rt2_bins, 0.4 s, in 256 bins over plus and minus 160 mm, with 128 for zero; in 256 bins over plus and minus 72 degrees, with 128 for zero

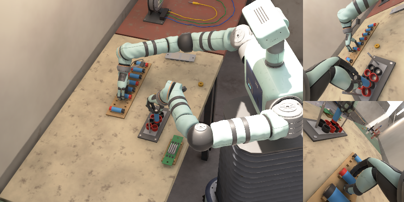R 593 -308 24, 1 0 -100, 46 89 0, 32, tips 13 17 104, 17 62 105, 4 62 106. L 474 -107 103, -1 -1 -100, -71 70 1, 13, tips 14 -25 104, 17 -51 106, 3 -49 104. Base. Camera 625 1115 1422, -8 -70 -71, -99 16 -5

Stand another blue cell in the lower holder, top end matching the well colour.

0 128 128 128 128 128 128 153 128 128 128 128 128 128 128 128 128 129 128 122 128 128 128 255 127 128 129 128 128 128 128 127 129 128 128 128
